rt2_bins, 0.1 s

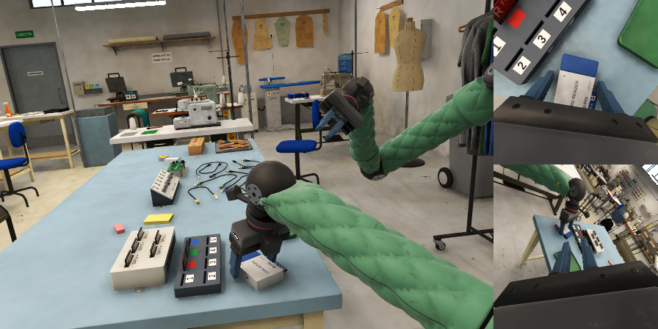R 664 -50 246, 58 74 -35, 64 -14 76, 20. L 857 172 19, 22 -34 -91, -84 -54 0, 80. Camera 817 818 404, 5 -97 -26, -100 -3 -8

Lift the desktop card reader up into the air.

0 128 128 128 128 128 128 208 128 128 128 128 128 128 134
